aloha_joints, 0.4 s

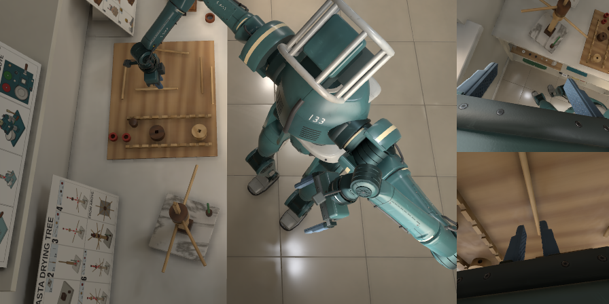R joints 61 92 -94 94 -84 65 35, 281 -533 75, -13 10 -99, -60 -80 0, 24. L joints 133 75 -82 135 -64 89 -144, 313 218 475, 46 -27 -85, -52 -85 -1, 110. Torso joints 490. Base. Camera 652 295 1614, -24 -26 -94, -76 65 1
[2.321, 1.313, -1.424, 2.362, -1.114, 1.552, -2.521, 1.00, 1.072, 1.614, -1.639, 1.634, -1.473, 1.139, 0.608, 0.21, 0.490, 0.000, 0.000, 0.000]

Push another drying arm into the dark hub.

[2.321, 1.313, -1.425, 2.362, -1.114, 1.552, -2.521, 1.00, 1.064, 1.610, -1.643, 1.606, -1.456, 1.125, 0.595, 0.21, 0.491, 0.000, 0.000, 0.000]
